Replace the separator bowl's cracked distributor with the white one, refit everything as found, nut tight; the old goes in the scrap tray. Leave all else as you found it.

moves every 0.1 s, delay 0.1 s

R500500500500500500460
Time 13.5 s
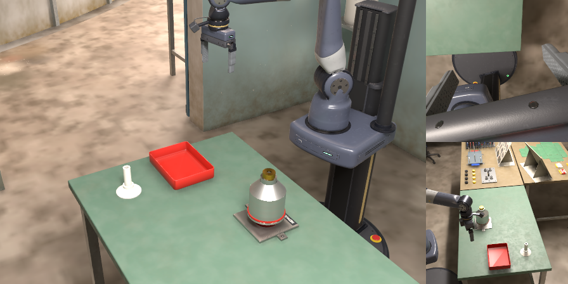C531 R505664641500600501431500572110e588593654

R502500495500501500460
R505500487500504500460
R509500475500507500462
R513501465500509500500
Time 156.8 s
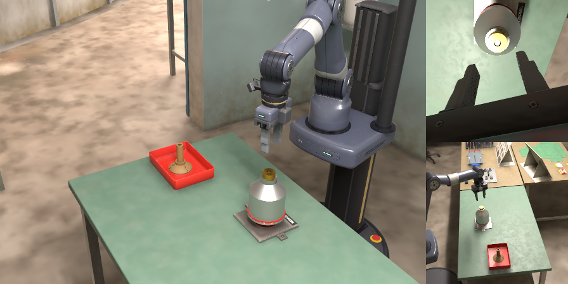C531 R540680541500600500559500580050e581606614

hold
hold
hold
hold
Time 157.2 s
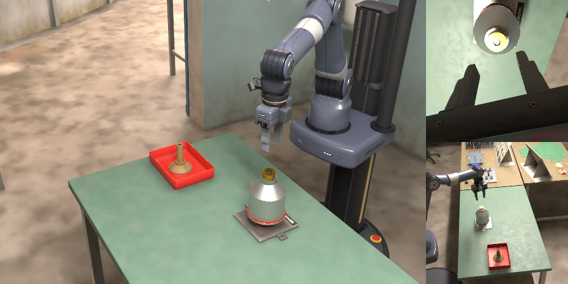C531 R540679541500600500559500580050e581606614

hold
hold
hold
hold
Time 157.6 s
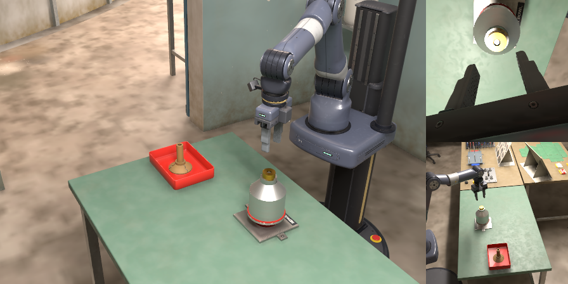C531 R540679541500600500559500580050e581606614

done
